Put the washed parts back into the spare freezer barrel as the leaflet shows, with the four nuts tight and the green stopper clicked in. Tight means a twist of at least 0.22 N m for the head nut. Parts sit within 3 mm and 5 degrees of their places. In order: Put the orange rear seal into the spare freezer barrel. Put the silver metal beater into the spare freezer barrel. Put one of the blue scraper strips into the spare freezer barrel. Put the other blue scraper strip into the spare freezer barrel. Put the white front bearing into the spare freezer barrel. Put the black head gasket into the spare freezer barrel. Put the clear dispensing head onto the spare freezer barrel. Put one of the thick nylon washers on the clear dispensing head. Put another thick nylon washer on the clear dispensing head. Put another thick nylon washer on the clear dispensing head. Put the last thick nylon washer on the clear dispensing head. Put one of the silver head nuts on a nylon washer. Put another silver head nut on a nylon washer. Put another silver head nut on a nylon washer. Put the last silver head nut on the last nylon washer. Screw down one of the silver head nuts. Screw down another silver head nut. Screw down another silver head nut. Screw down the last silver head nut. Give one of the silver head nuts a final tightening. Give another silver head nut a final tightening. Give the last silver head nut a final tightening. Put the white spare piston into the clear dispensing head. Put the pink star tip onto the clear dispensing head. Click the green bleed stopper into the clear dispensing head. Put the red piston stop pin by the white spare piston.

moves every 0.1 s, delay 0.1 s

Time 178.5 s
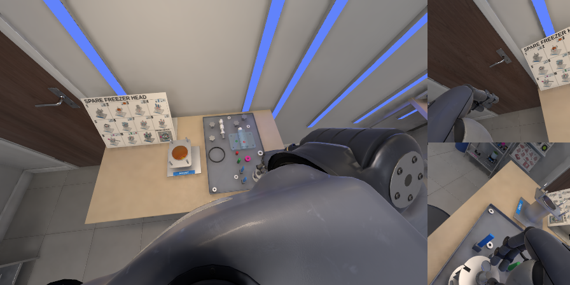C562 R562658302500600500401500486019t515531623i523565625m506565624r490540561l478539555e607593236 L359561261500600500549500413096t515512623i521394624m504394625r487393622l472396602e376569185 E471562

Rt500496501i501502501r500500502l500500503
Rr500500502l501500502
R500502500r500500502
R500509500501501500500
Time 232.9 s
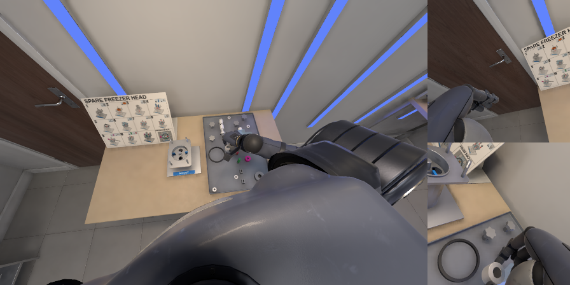C562 R511658330500600501439500579013t515528624i515568625m507545563r490542556l478542551e601606282 L359560261500600500549500413096t515512623i521394624m504394625r487393622l472396602e376569185 E471562

R451491495499491500500
R451491496500492500500
R451492496500493501500
R451493495500493501500
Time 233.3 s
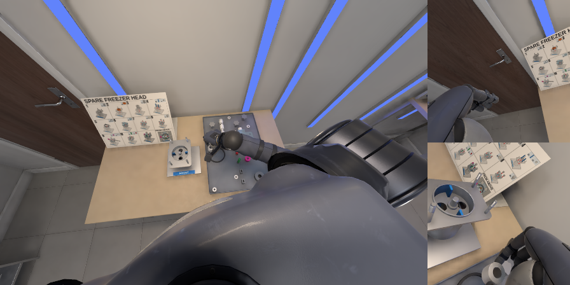C562 R489655328500600500429500571013t515528624i515568625m507545563r490542556l478542551e583616288 L359560261500600500549500413096t515512623i521394624m504394625r487393622l472396602e376569185 E471562

R450494495500494500500
R451495495500495500500e454511513
R452497495500495501500
R455500496500496501500
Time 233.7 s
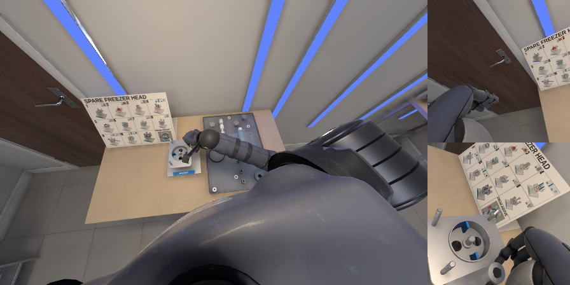C562 R470653326500600500424500565013t515528624i515568625m507545563r490542556l478542551e563622293 L359561261500600500549500413096t515512623i521394624m504394625r487393622l472396602e376569185 E471562

R466506497500497500500
R479510498
R491508499
R499503500500500501500
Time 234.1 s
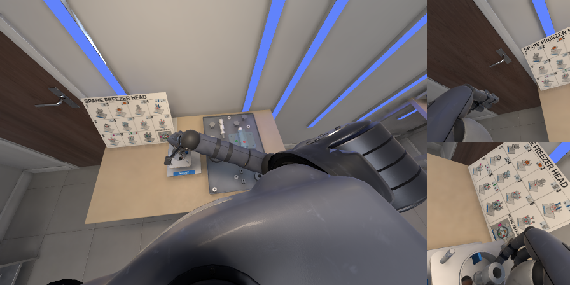C562 R457656325501600500422501562013t515528624i515568625m507545563r490542556l478542551e553623294 L359561261500600500549500413096t515512623i521394624m504394625r487393622l472396602e376569185 E471562

hold
hold
R502500500
R503500500501500500500
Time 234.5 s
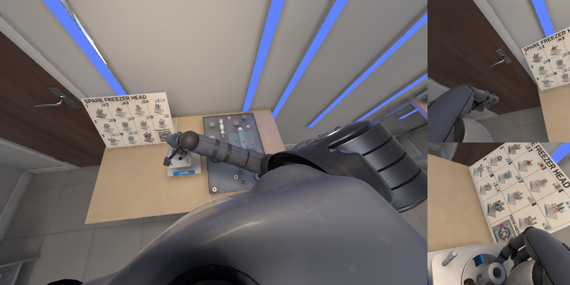C562 R457656325500600500422500562013t515528624i515568625m507545563r490542556l478542551e554623294 L359561261500600500549500413096t515512623i521394624m504394625r487393622l472396602e376569185 E471562

hold
hold
hold
R501501500
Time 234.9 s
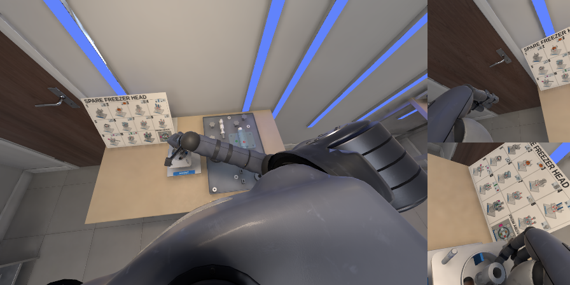C562 R457656325500600501422499562013t515528624i515568625m507545563r490542556l478542551e554623293 L359561261500600500549500413096t515512623i521394624m504394625r487393622l472396602e376569185 E471562

R501502500499500500500
R500503500
R500503501
R500504500
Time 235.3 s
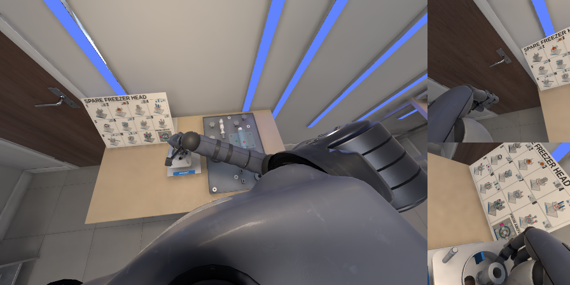C562 R458657325500600500422500562013t515528624i515568625m507545563r490542556l478542551e555623293 L359561261500600500549500413096t515512623i521394624m504394625r487393622l472396602e376569185 E471562

R501505500
R500505500
R500505500
R500505500
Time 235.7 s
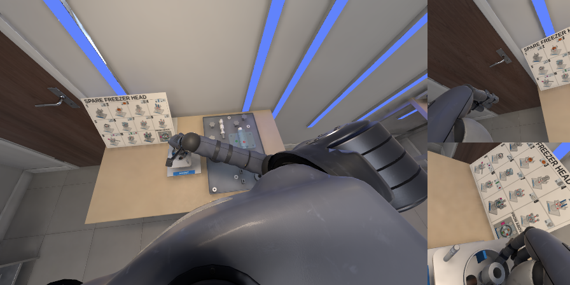C562 R458659325500600500422500562013t515528624i515568625m507545563r490542556l478542551e555623293 L359561261500600500549500413096t515512623i521394624m504394625r487393622l472396602e376569185 E471562

R500505500
R500504500
R501504500
R501504500
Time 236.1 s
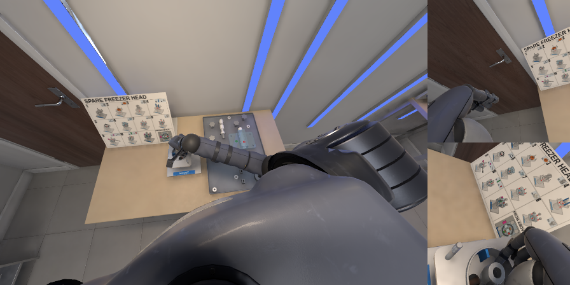C562 R458661325500600500422500562013t515528624i515568625m507545563r490542556l478542551e555623292 L359561261500600500549500413096t515512623i521394624m504394625r487393622l472396602e376569185 E471562

hold
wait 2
Rt500504499i500496499
Rt500501500i500499500
Rt500498500i500501500
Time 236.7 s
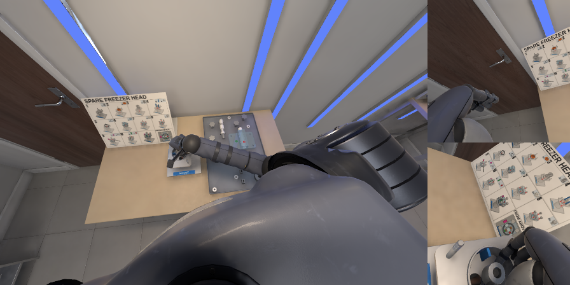C562 R458662325500600500422500562013t515528624i515568625m507545563r490542556l478542551e555623292 L359561261500600500549500413096t515512623i521394624m504394625r487393622l472396602e376569185 E471562

Rt500497500i500503500
Rt500496500i500504500
hold
Rt500496500i500501500m500499504r500499502l500499501
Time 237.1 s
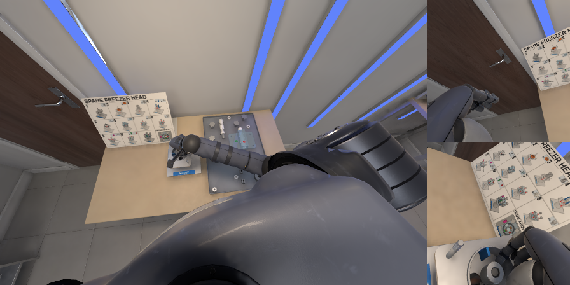C562 R458662325500600500422500562019t515524624i515571625m507545563r490542556l478542551e555623292 L359561261500600500549500413096t515512623i521394624m504394625r487393622l472396602e376569185 E471562

Ri500501500m500499506r500498506l501498505
Rm500500507r500499506l500498504
Rm500500506l501498506
Rt500499500m500500505r500500502
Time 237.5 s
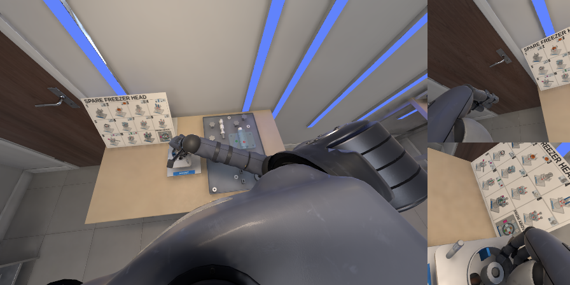C562 R458662325500600500422500562022t515521624i515573625m507544570r490541562l478540556e555623292 L359561261500600500549500413096t515512623i521394624m504394625r487393622l472396602e376569185 E471562

Rm500500504r500500502l501499504
Rr500500502
Rr500500502
Rr500500502
R500495500
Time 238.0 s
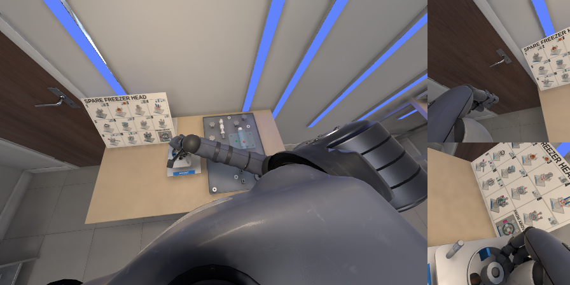C562 R458662325500600500422500562023t515521624i515573625m507544574r490540565l479539559e555623292 L359561261500600500549500413096t515512623i521394624m504394625r487393622l472396602e376569185 E471562

R500487500
R500479500
R500473500
R500472500
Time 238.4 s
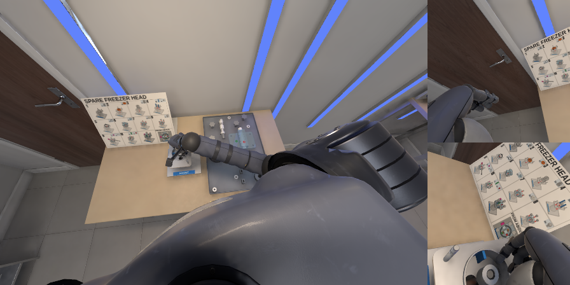C562 R458653325500600500422500562023t515521624i515573625m507544574r490540566l479539560e554623294 L359561261500600500549500413096t515512623i521394624m504394625r487393622l472396602e376569185 E471562

R500474500
R500482500
R500492500
hold
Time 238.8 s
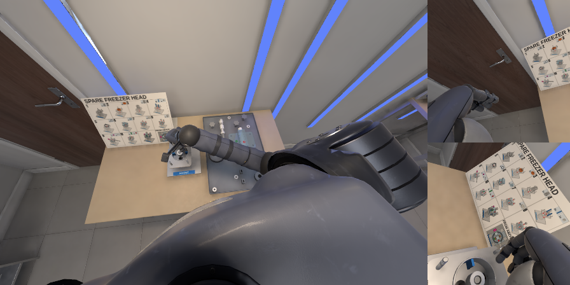C562 R458646325500600500422500562023t515521624i515573625m507544574r490540566l479539560e552622296 L359561261500600500549500413096t515512623i521394624m504394625r487393622l472396602e376569185 E471562

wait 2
Rt500496501i501505501m499500504
Rt500487502i501513502m499502521
Rt500476501i503524501m497522543
Rt500473498i506524499m499554545
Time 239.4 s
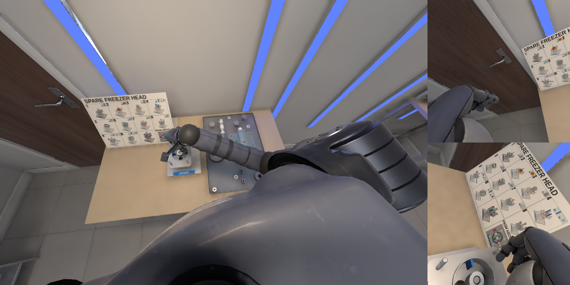C562 R458646325500600500422500562043t515508626i516586627m505546596r490540566l479539560e552622296 L359561261500600500549500413096t515512623i521394624m504394625r487393622l472396602e376569185 E471562

Rt500480496i506519497m500554529
Rt500489497i506510497m503542509
Ri503505499m502519501
Rm501508500
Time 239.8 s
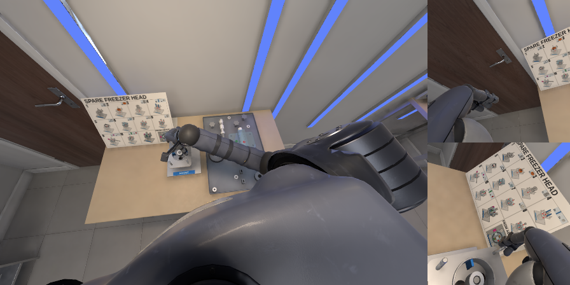C562 R458646325500600500422500562096t515489623i523605624m506601626r490540566l479539560e552622296 L359561261500600500549500413096t515512623i521394624m504394625r487393622l472396602e376569185 E471562

hold
hold
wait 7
R502487500500501500500
R506476501500502500500
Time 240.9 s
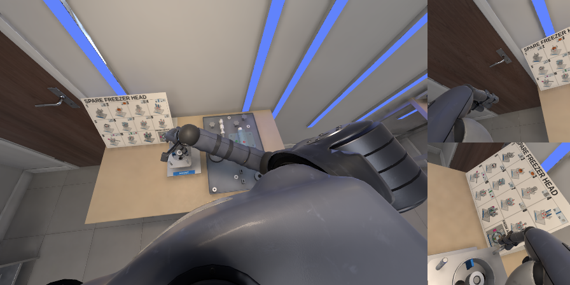C562 R458644325500600500422500563096t515488623i524606624m506606626r490540566l479539560e552622296 L359561261500600500549500413096t515512623i521394624m504394625r487393622l472396602e376569185 E471562

R520478504500504500500
R537488508500505500500
R546503509500506500500
R548516509501507500500e549493490
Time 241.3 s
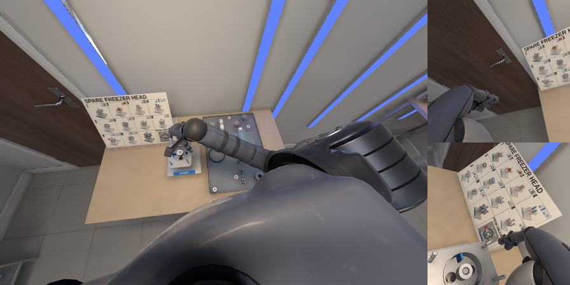C562 R469638327500600500426499567096t515488623i524606624m506606626r490540566l479539560e563621295 L359561261500600500549500413096t515512623i521394624m504394625r487393622l472396602e377569185 E471562

R546525509501507500500
R542530509500506500500
R538534508500506500500
R535538507500507500500
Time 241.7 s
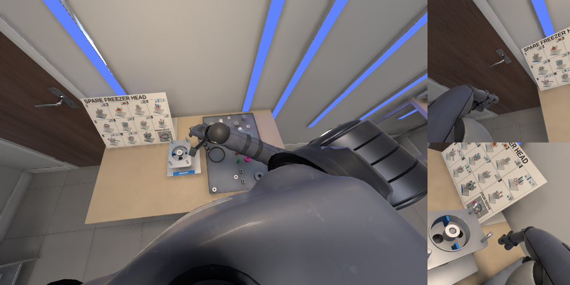C562 R488649331499600501433499574096t515488623i524606624m506606626r490540566l479539560e582616289 L359560261500600500549500413096t515512623i521394624m504394625r487393622l472396602e376569185 E471562

R531542506501507500500
R528544505501506500500
R522546504501506500500
R516547504501507501500
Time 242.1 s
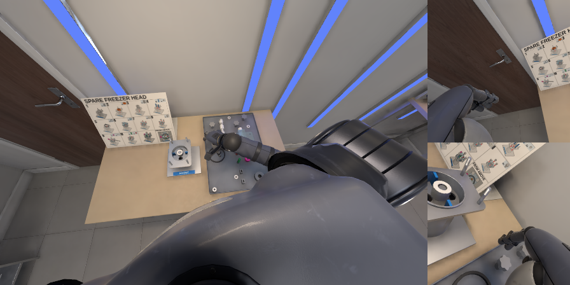C562 R502670334499600502441498581096t515488623i524606624m506606626r490540566l479539560e590614280 L359560261500600500549500413096t515512623i521394624m504394625r487393622l472396602e376569185 E471562

R509542502500506501500
R504533500500504500500
R501518500
hold
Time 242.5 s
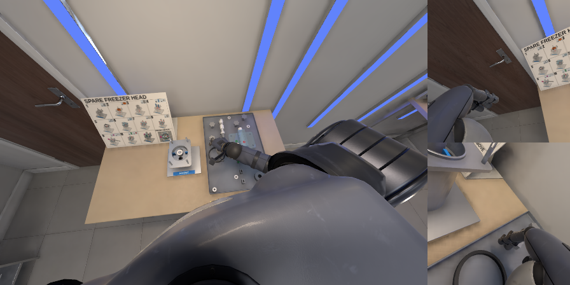C562 R505685335499600502447498585096t515488623i524606624m506606626r490540566l479539560e587617275 L359561261500600500549500413096t515512623i521394624m504394625r487393622l472396602e376569185 E471562

hold
hold
hold
hold
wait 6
